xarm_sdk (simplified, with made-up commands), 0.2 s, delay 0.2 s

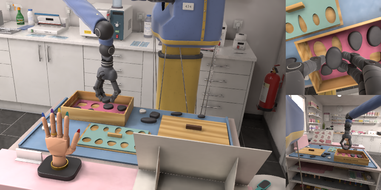R 540 -534 967, 0 1 -100, -56 -83 -1, 37, tips 0 -30 176, 15 30 178, -15 28 178. Base. Camera 1942 -503 1629, -90 10 -42, 9 99 5
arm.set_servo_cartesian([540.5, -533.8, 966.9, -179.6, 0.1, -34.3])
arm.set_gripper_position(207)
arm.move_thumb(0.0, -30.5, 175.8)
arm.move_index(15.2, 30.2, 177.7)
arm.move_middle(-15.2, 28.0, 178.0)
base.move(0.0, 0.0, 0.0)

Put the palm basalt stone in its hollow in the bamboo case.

arm.set_servo_cartesian([473.7, -581.8, 961.0, -179.8, 0.3, -18.0])
arm.set_gripper_position(125)
arm.move_thumb(0.0, -12.0, 169.7)
arm.move_index(15.2, 15.4, 173.7)
arm.move_middle(-15.2, 14.0, 173.4)
